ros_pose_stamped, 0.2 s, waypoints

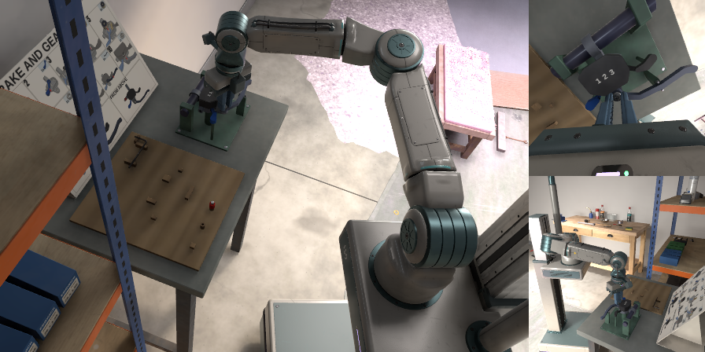R 447 -450 953, 0 -1 -100, -76 -65 0, 12. Base. Camera 512 424 1861, -14 -58 -80, -99 4 14
pose: {position: {x: 0.4471, y: -0.4504, z: 0.9526}, orientation: {x: 0.908, y: -0.420, z: 0.003, w: 0.002}}
gripper: {position: 0.0118}
base: {forward: 0.0000, left: 0.0000, turn_left: 0.000}

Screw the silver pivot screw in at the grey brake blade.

pose: {position: {x: 0.4471, y: -0.4506, z: 0.9513}, orientation: {x: 0.799, y: -0.601, z: 0.003, w: 0.002}}
gripper: {position: 0.0000}
base: {forward: 0.0001, left: 0.0000, turn_left: 0.001}
